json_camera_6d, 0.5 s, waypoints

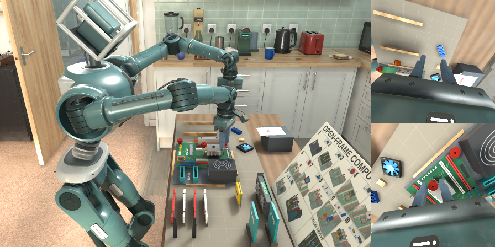R 157 77 1233, 1 90 44, -48 39 -79, 31. L 203 -101 1437, 1 90 43, 100 -1 -2, 38. Base. Camera 683, 0 -91 -42
{"right": {"position": [0.157, 0.077, 1.233], "rotation": [0.878, 0.200, -0.436, -0.479, 0.387, -0.788], "gripper": 0.031}, "left": {"position": [0.203, -0.101, 1.437], "rotation": [0.016, -0.426, 0.905, 1.000, -0.005, -0.020], "gripper": 0.038}, "base": [0.000, 0.000, 0.000]}

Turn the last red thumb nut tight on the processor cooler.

{"right": {"position": [0.157, 0.078, 1.233], "rotation": [0.859, -0.227, 0.459, 0.512, 0.370, -0.775], "gripper": 0.031}, "left": {"position": [0.203, -0.101, 1.437], "rotation": [0.016, -0.426, 0.905, 1.000, -0.005, -0.020], "gripper": 0.038}, "base": [0.000, 0.000, 0.000]}
